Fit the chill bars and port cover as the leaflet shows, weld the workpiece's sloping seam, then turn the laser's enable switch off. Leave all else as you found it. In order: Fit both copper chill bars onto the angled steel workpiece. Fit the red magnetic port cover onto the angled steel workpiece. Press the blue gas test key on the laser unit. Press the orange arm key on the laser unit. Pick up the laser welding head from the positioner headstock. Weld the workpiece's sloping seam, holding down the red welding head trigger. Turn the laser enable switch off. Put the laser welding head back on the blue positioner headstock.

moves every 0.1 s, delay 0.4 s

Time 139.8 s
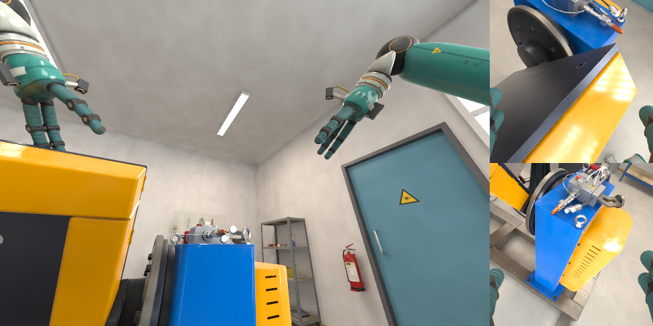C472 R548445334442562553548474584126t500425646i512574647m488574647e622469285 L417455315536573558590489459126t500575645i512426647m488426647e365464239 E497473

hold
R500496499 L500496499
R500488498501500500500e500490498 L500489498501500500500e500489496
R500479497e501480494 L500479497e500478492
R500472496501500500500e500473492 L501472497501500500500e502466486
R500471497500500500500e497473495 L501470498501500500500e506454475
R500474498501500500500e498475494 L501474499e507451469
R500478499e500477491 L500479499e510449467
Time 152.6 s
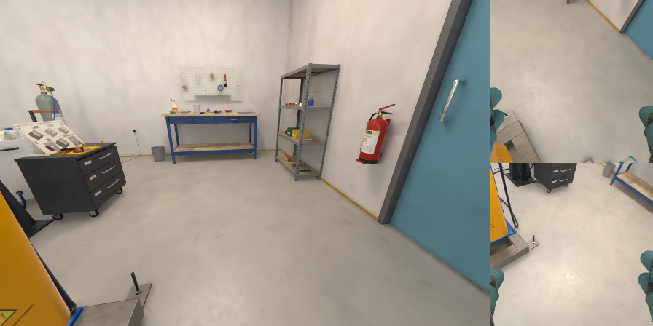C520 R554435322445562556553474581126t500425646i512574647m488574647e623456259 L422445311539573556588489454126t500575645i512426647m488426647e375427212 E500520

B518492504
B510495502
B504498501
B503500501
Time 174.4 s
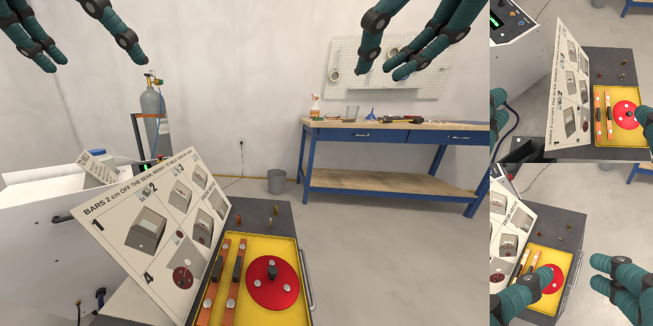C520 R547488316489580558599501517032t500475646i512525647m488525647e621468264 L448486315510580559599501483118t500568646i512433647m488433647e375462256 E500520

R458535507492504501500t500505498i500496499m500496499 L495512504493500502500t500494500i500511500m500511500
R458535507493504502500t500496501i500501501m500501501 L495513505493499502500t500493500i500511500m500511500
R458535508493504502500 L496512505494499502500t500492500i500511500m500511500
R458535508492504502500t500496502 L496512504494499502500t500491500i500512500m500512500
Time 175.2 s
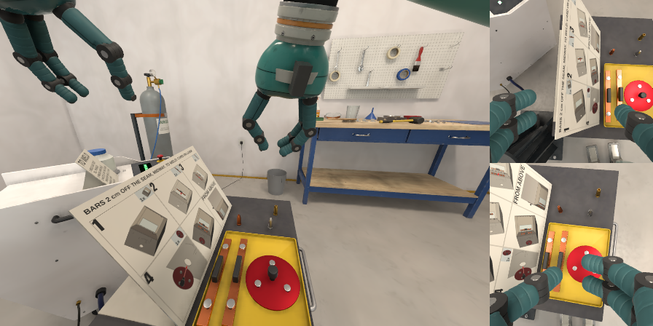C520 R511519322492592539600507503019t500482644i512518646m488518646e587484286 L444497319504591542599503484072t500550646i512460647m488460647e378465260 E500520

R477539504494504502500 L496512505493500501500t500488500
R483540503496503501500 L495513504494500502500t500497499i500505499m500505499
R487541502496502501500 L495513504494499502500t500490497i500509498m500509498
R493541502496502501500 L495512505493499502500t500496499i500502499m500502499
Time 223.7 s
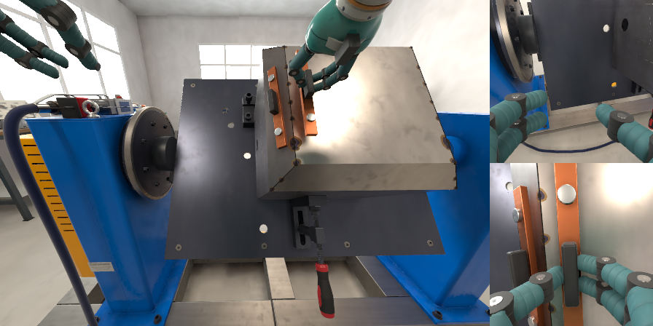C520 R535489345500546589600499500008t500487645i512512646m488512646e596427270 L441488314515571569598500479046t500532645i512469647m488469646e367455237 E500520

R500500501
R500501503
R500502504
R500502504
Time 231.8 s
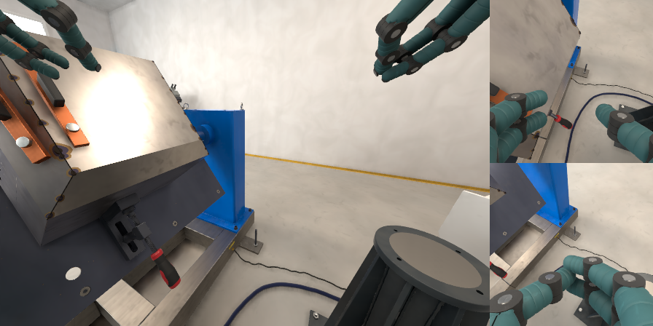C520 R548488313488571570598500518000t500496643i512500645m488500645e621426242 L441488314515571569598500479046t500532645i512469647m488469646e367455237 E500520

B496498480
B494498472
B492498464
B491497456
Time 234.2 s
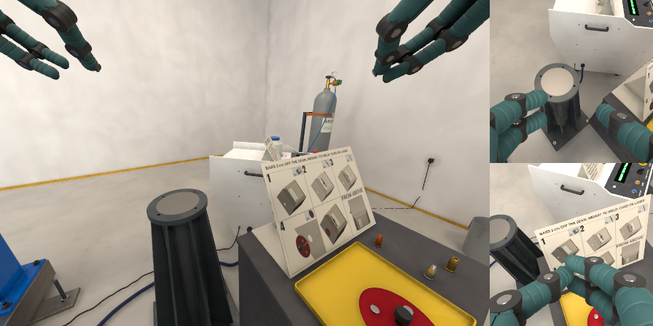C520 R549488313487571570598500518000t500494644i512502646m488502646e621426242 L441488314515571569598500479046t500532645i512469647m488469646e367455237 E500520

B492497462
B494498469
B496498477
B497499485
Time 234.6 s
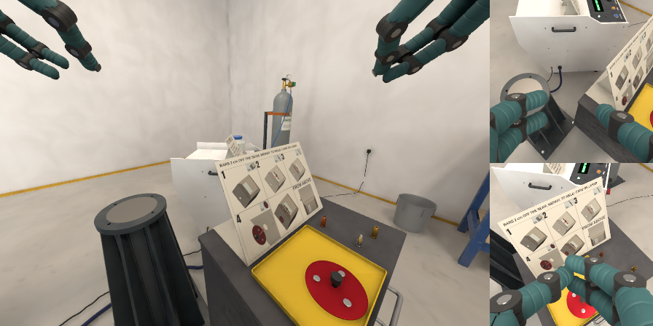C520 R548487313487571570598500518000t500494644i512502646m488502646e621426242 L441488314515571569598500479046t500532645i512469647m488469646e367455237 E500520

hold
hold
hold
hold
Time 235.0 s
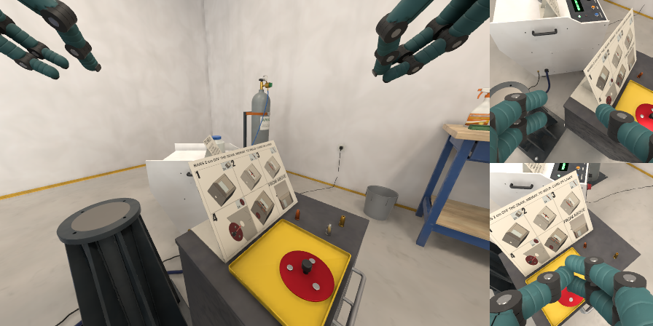C520 R548487313487571570598500518000t500494644i512502646m488502646e621426242 L441488314515571569598500479046t500532645i512469647m488469646e367455237 E500520

hold
hold
hold
L510506500499501500500
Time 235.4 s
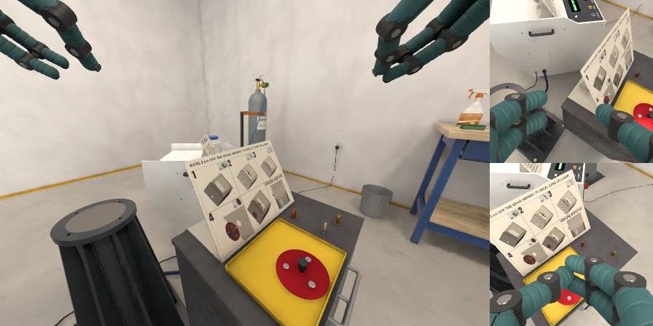C520 R548488313488571570598500517000t500494644i512502646m488502646e621426242 L441488314515571569598500479046t500532645i512469647m488469646e367455237 E500520

L522512500498503501500
L535519500498504501500
L544524499497505501500
L548527498496505502500
L548526499497505502500
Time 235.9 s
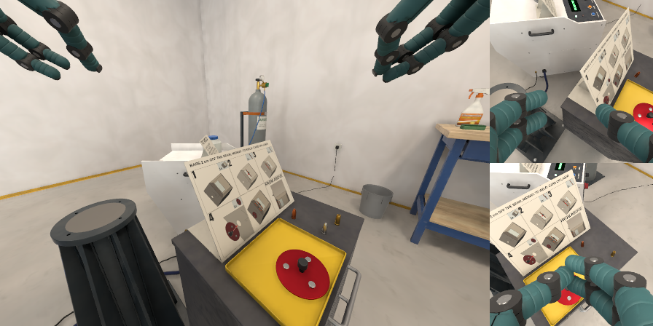C520 R548487313488571570598500517000t500494644i512502646m488502646e621426242 L442489314515571569598500478046t500532645i512469647m488469646e368456239 E500520

L548527499497506501500
L548527499496506501500e538518536
L548527498496506501500
L548526498497506501500
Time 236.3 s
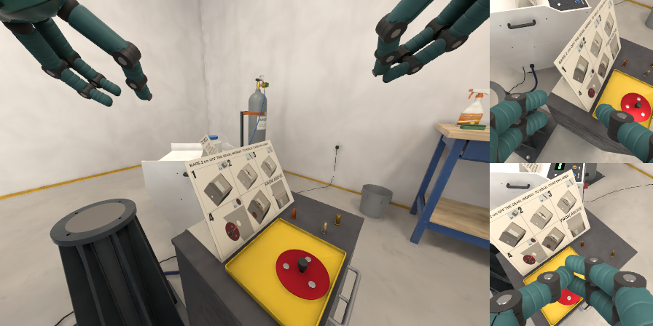C520 R548488313488571570598500517000t500494644i512502646m488502646e621426242 L460499314518574564596501471046t500532645i512469647m488469646e377466259 E500520

L548527499497506502500
L548526499497506502500
L547526499496505501500
L546527499496505501500
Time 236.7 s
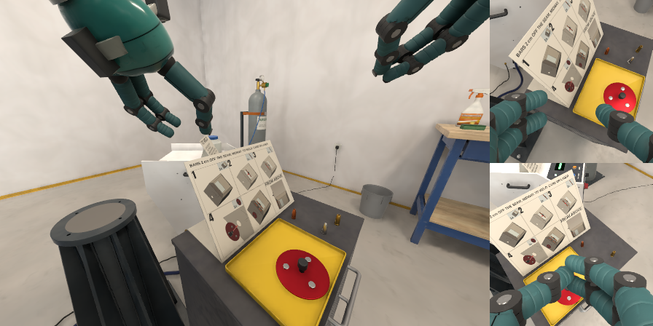C520 R548488313488571570598500517000t500494644i512502646m488502646e621426242 L481511313522578558593501463046t500532645i512469647m488469646e394475275 E500520

L543528499497506501500
L539530499497506501500
L533532501497505501500
L529533502497505501500
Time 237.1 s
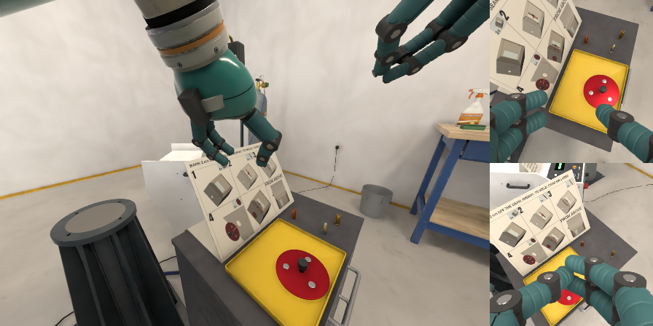C520 R548488313488571570598500517000t500494644i512502646m488502646e621426242 L502522312525582552589502455046t500532645i512469647m488469646e413483285 E500520

L523535502498504501500
L518538503498503500500
L512540504499503500500
L507541505499502500500
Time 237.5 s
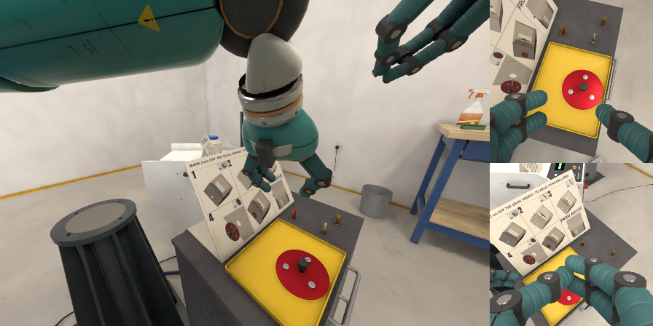C520 R548488313488571570598500517000t500494644i512502646m488502646e621426242 L519536312526585546585502448046t500532645i512469647m488469646e429490288 E500520

L505542505499502500500
L504542505498503500500
L504542505499503501500
L504541505499502501500
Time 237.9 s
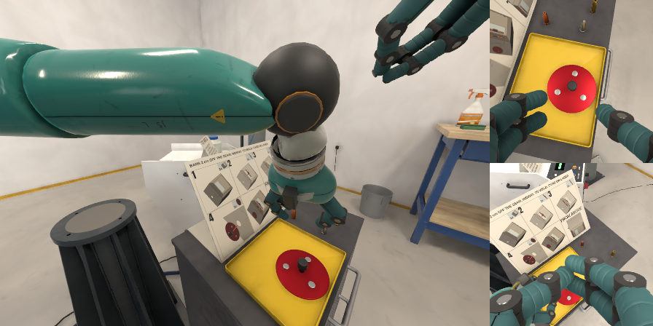C520 R548488313488571570598500517000t500494644i512502646m488502646e621426242 L528552313528587542582501443046t500532645i512469647m488469646e437498286 E500520

L503534504499502500500
L502524503
L501512502
hold
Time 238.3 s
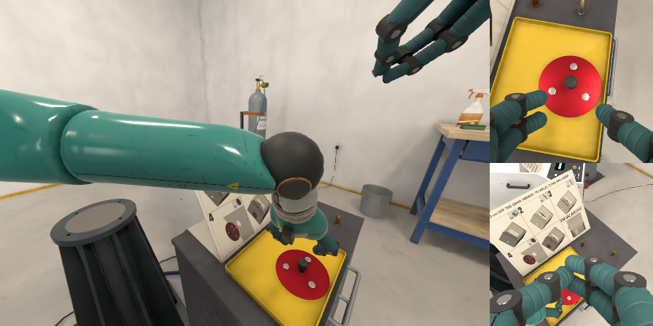C520 R548488313488571570598500517000t500494644i512502646m488502646e621426242 L530571315528588539580501440046t500532645i512469647m488469646e440506283 E500520

hold
hold
L501505503t500496500i500505500m500504500
L504511507
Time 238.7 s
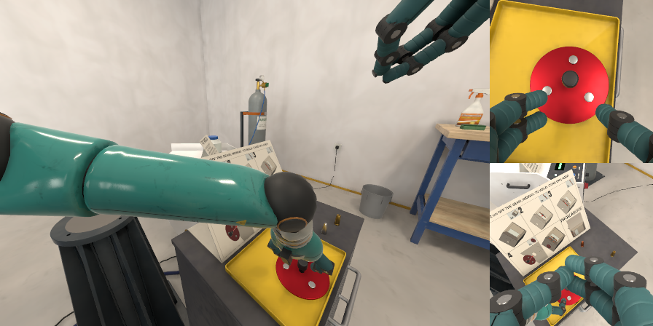C520 R548488313488571570598500517000t500494644i512502646m488502646e621426242 L531582317529588537579500439046t500532645i512469647m488469646e443511281 E500520

L506517511499500501500t500496500m500504500
L508521513t500495499i500504499m500504499
L508520513t500499500i500501500m500502500
L507519510t500496499i500504499m500503499
L505517508t500501501i500499501m500500501
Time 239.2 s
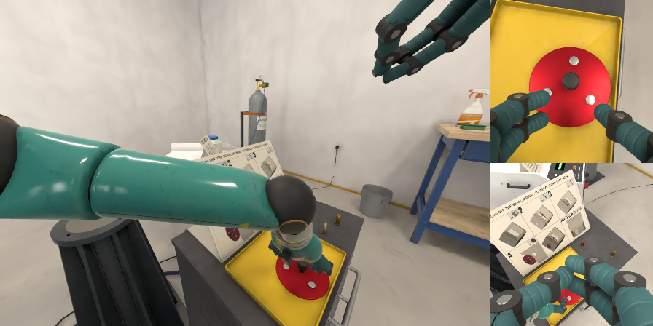C520 R548488313488571570598500517000t500494644i512502646m488502646e621426242 L532584318529588537579500439040t500530645i512473647m488471646e445512280 E500520

L505515506
L504511505
L502508504i500499500
L501504502
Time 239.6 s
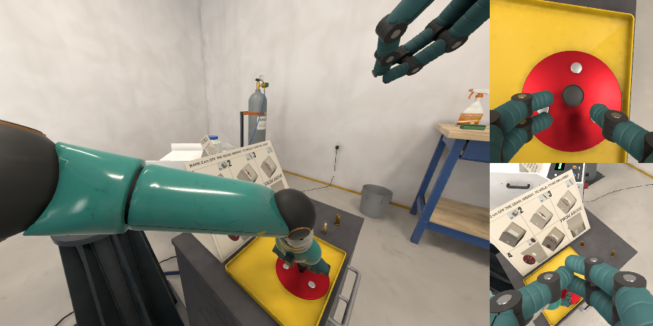C520 R548488313488571570598500517000t500494644i512502646m488502646e621426242 L535593324528589537579500439034t500526645i512476646m488475646e453514278 E500520

hold
Lm500499500
hold
Lt500496500i500505500m500504500
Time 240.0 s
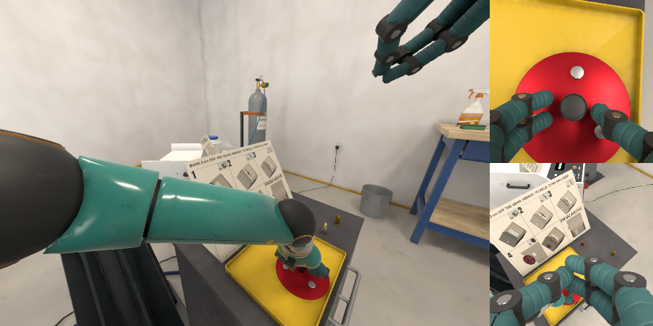C520 R548488313488571570598500517000t500494644i512502646m488502646e621426242 L537598326528589537579500439036t500527646i512474647m488474647e458516275 E500520

Lt500495500i500506500
Lt500495500m500504500
Lt500495500i500506500m500505500
Lt500495500i500506500m500505500
Lt500500499i500506500m500505500
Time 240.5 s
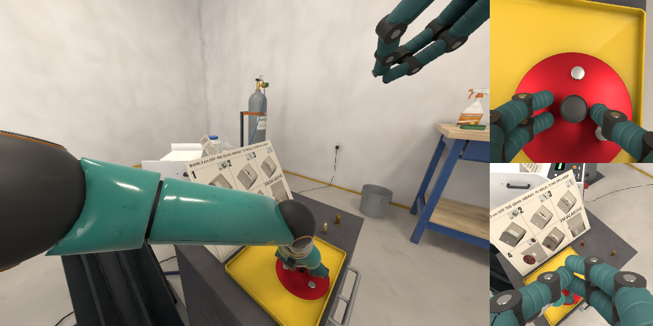C520 R548488313488571570598500517000t500494644i512502646m488502646e621426242 L537598326528589537579500439032t500525646i512476647m488477646e458516275 E500520

L500500500t500502500i500503500m500505500
Li500501499m500505500
Li500500499m500505500
Lm500505500
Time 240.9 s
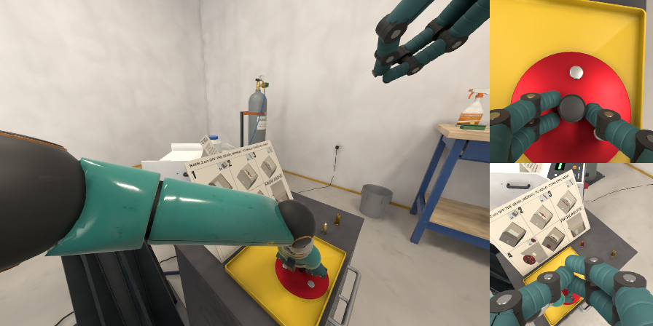C520 R548488313488571570598500517000t500494644i512502646m488502646e621426242 L537598326528589537579500439021t500520646i512483647m488482646e458516275 E500520

Lm500505500
Lt500496499i500503499m500502499
Lt500489497i500508498m500506497
Lt500487495i500509497m500508496
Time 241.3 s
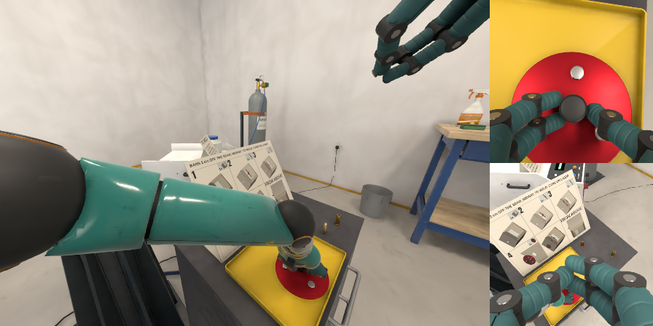C520 R548488313488571570598500517000t500494644i512502646m488502646e621426242 L537598326528589537579500439020t500522646i512483647m488487647e458516275 E500520

Lt500486494i500511496m500510495
Lt500485494i500513495m500511495
Lt500484494i500514495m500511495
Li500515494m500511495
hold
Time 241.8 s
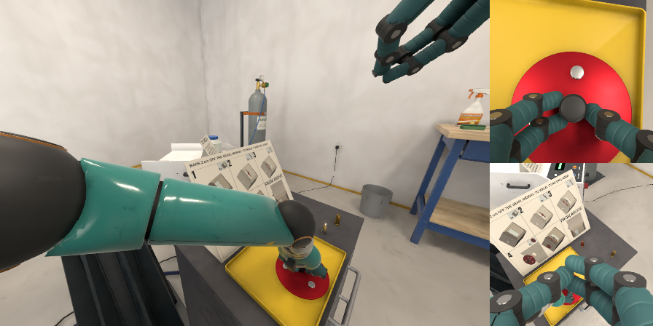C520 R548488313488571570598500517000t500494644i512502646m488502646e621426242 L537598326528589537579500439015t500519645i512485646m488490646e458516275 E500520

L500499500
L500493500
L500485500
L500477501
L500471500m500509497
L498467499t500483493i500516493m500509496
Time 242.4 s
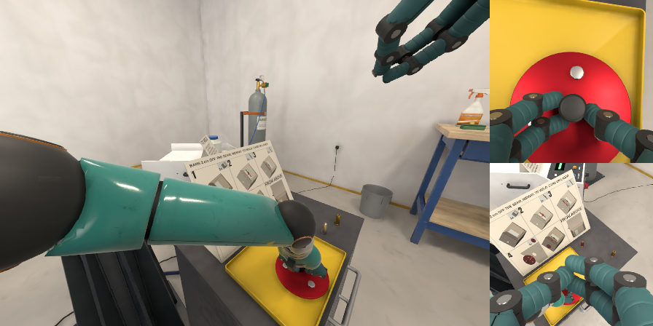C520 R548488313488571570598500517000t500494644i512502646m488502646e621426242 L537598326528589537579500439014t500519645i512485646m488491645e458516275 E500520

L495466498t500480491i500518492m500511495
L486467496t500478490i500520491m500513494
L477467494t500477489i500521491m500514494
L471467492
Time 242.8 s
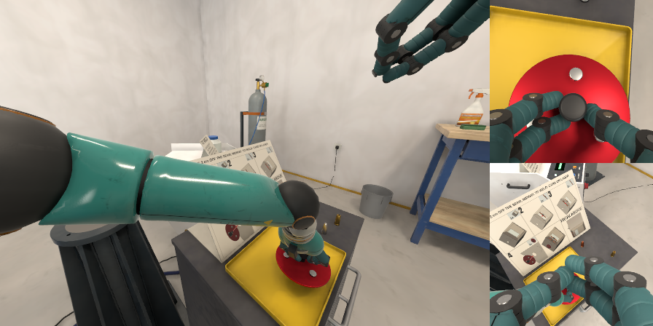C520 R548488313488571570598500517000t500494644i512502646m488502646e621426242 L537587326528588537579500439013t500519645i512485646m488492645e454512279 E500520

L468467490
L467467490
L469468490
L475474492
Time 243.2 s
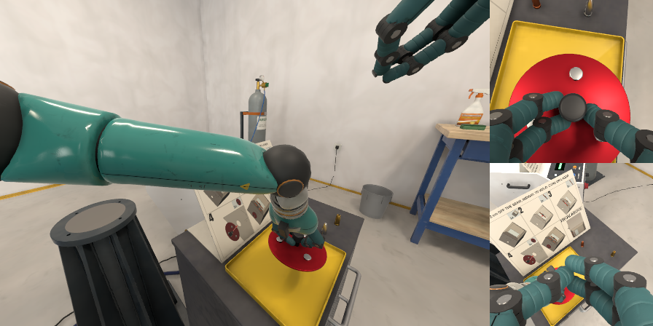C520 R549488313488571570598500518000t500494644i512502646m488502646e621426242 L529573324528588537579500439012t500518645i512485646m488493645e444505283 E500520

L481482495
L490491497
L497497499
hold
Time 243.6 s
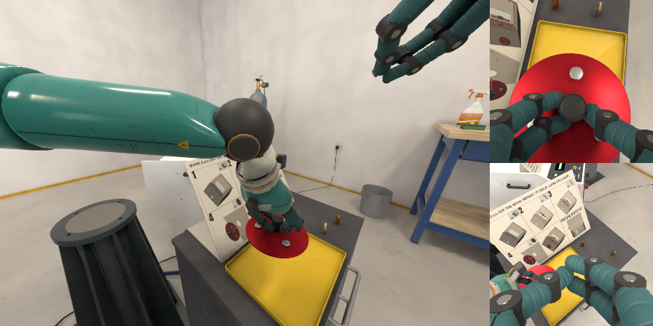C520 R548488313488571570598500518000t500494644i512502646m488502646e621426242 L516559319528588537579500439012t500518645i512485646m488493645e427498285 E500520

hold
hold
hold
L501499499
L501498498501501499500e497508497
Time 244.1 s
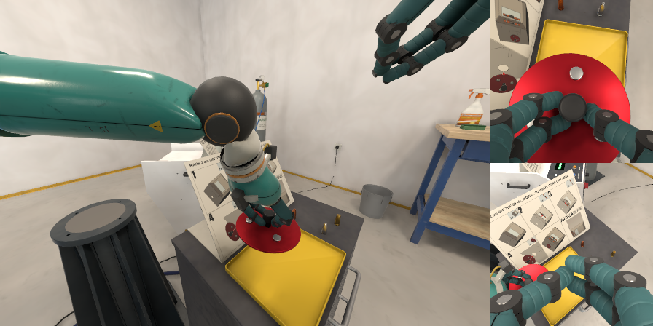C520 R549488313488571570598500517000t500494644i512502646m488502646e621426242 L512556318528589537579500439012t500518645i512485646m488493645e422495285 E500520

L500496496502502498500e494515494
L498494494503501498500e492519492
L496491494504501497500e490522489
L492489495505501496500i500522490m500512494e487526484
L486487498506500496500e483529479
L478486501506499496500e480530475
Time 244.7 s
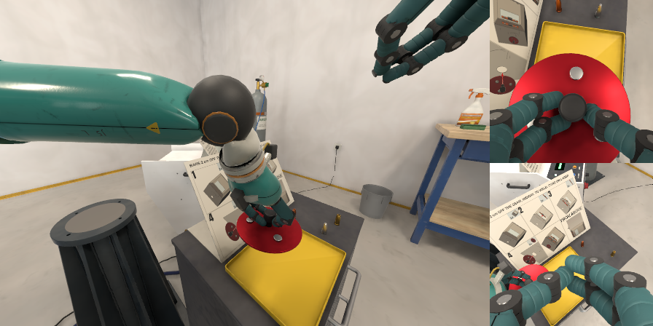C520 R548488313488571570598500517000t500494644i512502646m488502646e621426242 L512555317530588537578500438012t500518645i512485646m488493645e421498284 E500520

L470486504506497496500e477530471
L462486506506496495500e474529467
L456487506506495495500e473527463
L452490505506494496500e473524460
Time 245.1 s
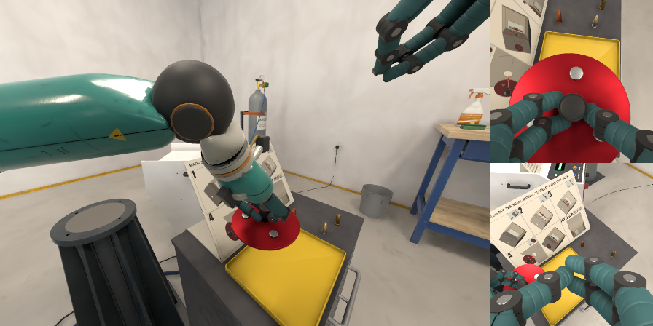C520 R548487313488571570598500518000t500494644i512502646m488502646e621426242 L509550316535583543578500437012t500518645i512485646m488493645e415509277 E500520

L450490504507493497500e475520459
L450493501506493497500e477517458
L452494499505493497500e479514459
L456494498505493498500e483511462
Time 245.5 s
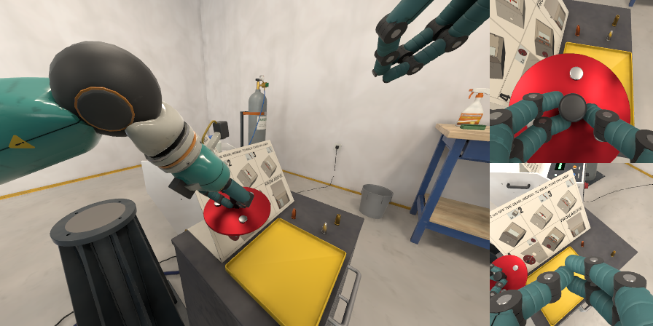C520 R549488313488571569598500517000t500494644i512502646m488502646e621426242 L493544318538577552581499441012t500518645i512485646m488493645e404521263 E500520

L460495497504494498500e486508466
L465495496503495499500e489506470
L472496496503496499500e492504475
L480497497503497499500e494503481
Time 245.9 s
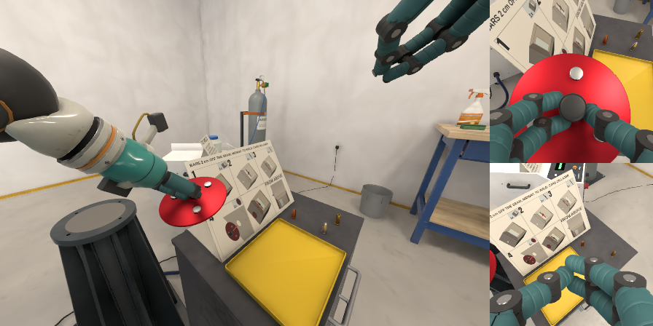C520 R549488313488571570598500518000t500494644i512502646m488502646e621426242 L472540319536570562586500450012t500518645i512485646m488493645e393529244 E500520

L487499498e497502488
L494499499501499500500e499501495
Le500500499
hold
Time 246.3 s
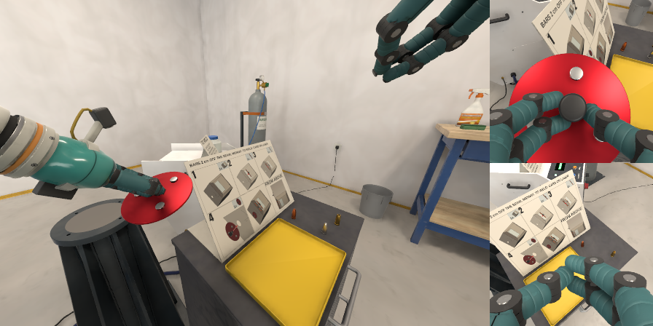C520 R548487313488571570598500518000t500494644i512502646m488502646e621426242 L456538318533565568590500456012t500518644i512485646m488493645e388532231 E500520

hold
hold
Lt500478490i500523489m500511495 B500500501
B500500505
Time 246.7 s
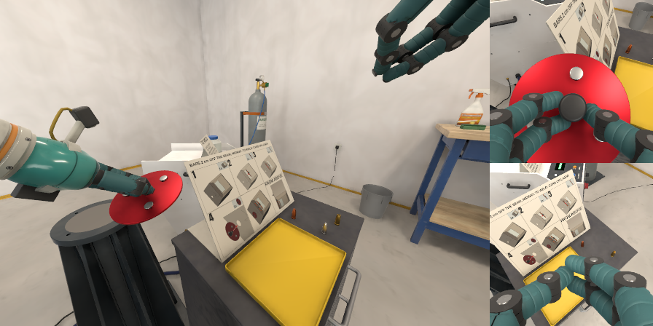C520 R548488313488571570598500517000t500494644i512502646m488502646e621426242 L453538317532564570591500458012t500518644i512485646m488493645e387532228 E500520

B500500511
B500500517
B500500523
B499500529
B499500534
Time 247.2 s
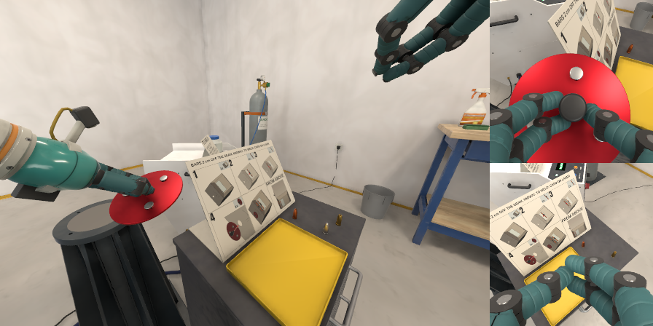C520 R548487313488571570598500517000t500494644i512502646m488502646e621426241 L453538317532564570591500458012t500518645i512485646m488493645e387532228 E500520

B499500539
B499500545
B499500550
B500500554
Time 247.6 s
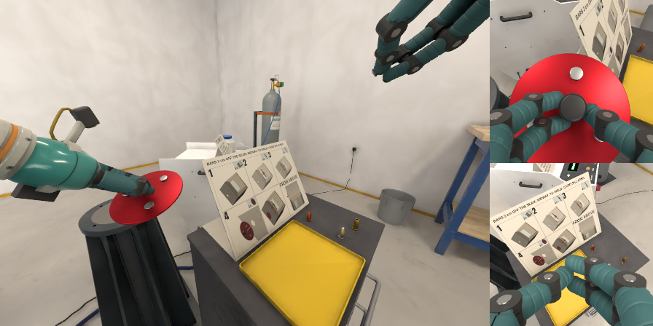C520 R548487313488571570598500517000t500494644i512502646m488502646e621426240 L453538317532564570591500458012t500518645i512485646m488493645e388532229 E500520

B499500558
B499499563
B499499567
B499500570
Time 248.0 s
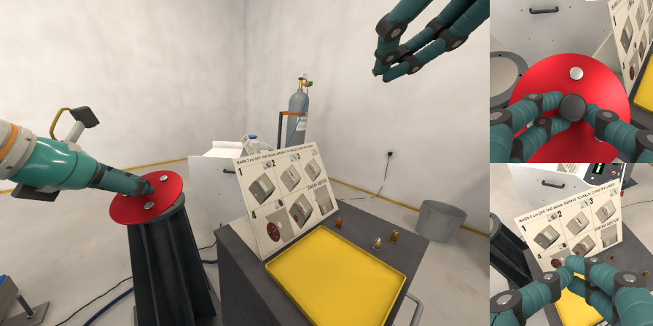C520 R548487313488571570598500517000t500494644i512502646m488502646e622426239 L453538317532564570591500458012t500518645i512485646m488493645e388532230 E500520

B499500573
B499500576
B499500578
B498500581
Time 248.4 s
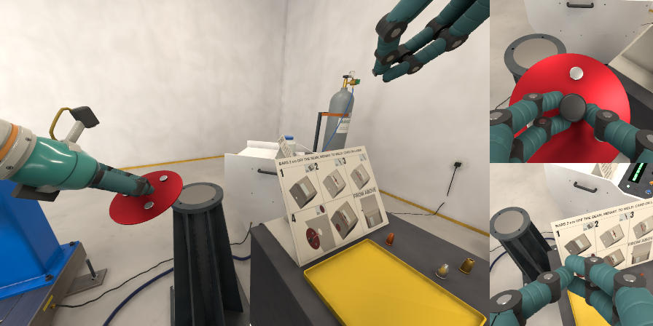C520 R548487313488571570598500517000t500494644i512502646m488502646e622426239 L453538317532564570591500458012t500518645i512485646m488493645e388532231 E500520

B498500583
B499500584
B499499584
B498499585
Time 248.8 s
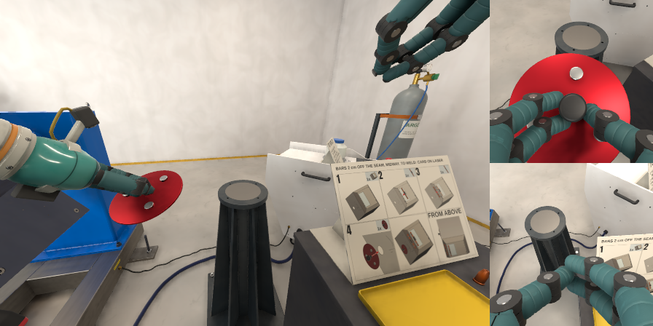C520 R548487313488571569598500517000t500494644i512502646m488502646e622426238 L453538317532564570591500458012t500518645i512485646m488493645e388532231 E500520

B498500585
B499500585
Li500524488m500510496 B499500584
B499500583
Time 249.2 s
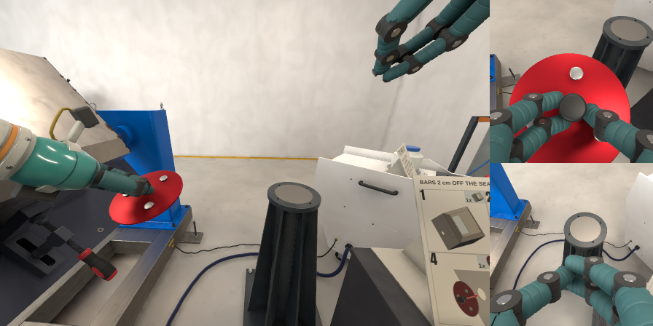C520 R548487313488571569598500517000t500494644i512502646m488502646e622426238 L453538317532564570591500458012t500518645i512485646m488493645e388532231 E500520

B499500581
B499499579
B498499577
B498500575
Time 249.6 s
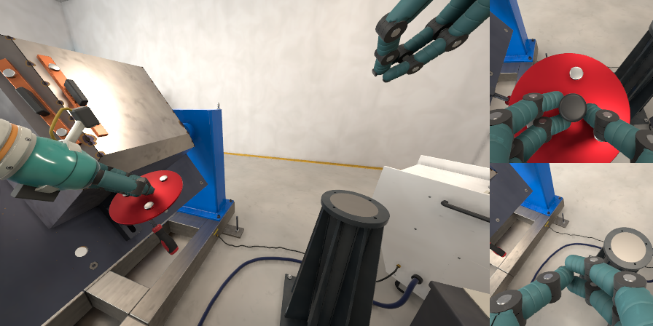C520 R548487313488571569598500517000t500494644i512502646m488502646e622426238 L453538317532564570591500458012t500518645i512485646m488493646e388532231 E500520

B499500571
B499500568
B499500564
B499500560
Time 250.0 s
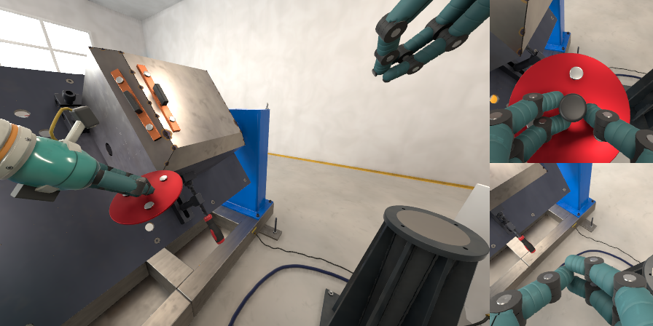C520 R548487313488571569598500517000t500494644i512502646m488502646e622426238 L453538317532564570591500458012t500518645i512485646m488493646e388532231 E500520

B499500556
B499500551
B499500546
B500500541
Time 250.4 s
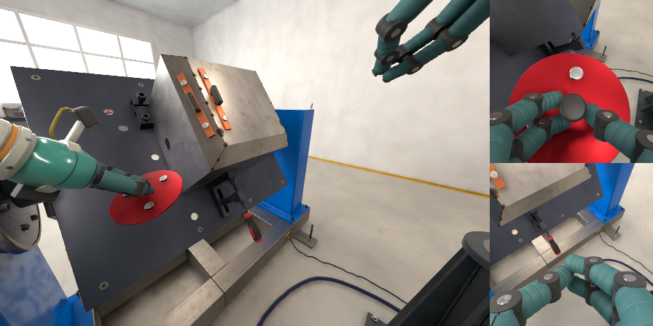C520 R548487313488571569598500517000t500494644i512502646m488502646e622426239 L453538317532564570591500458012t500518645i512485646m488493646e388532230 E500520

B500500536
B499500531
B499500525
B500500520
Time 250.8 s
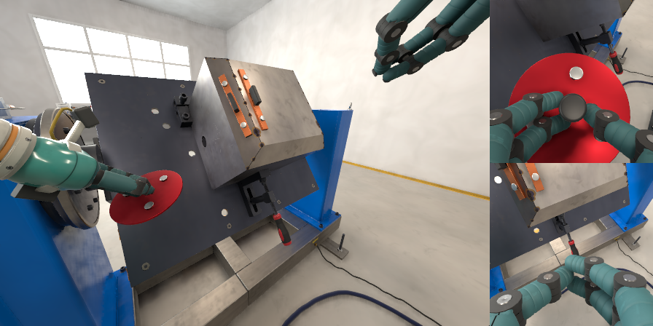C520 R548487313488571570598500517000t500494644i512502646m488502646e621426240 L453538317532564570591500458012t500518645i512485646m488493646e388532229 E500520

L500499500 B500500514
B500500508
hold
hold
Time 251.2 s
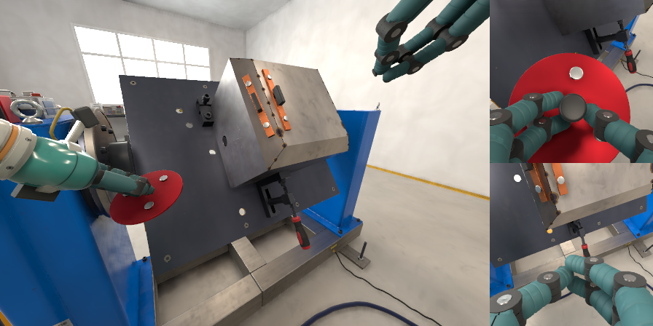C520 R548487313488571570598500517000t500494644i512502646m488502646e621426241 L453538317532564570591500458012t500518645i512485646m488493646e387532229 E500520

hold
hold
hold
B505498502
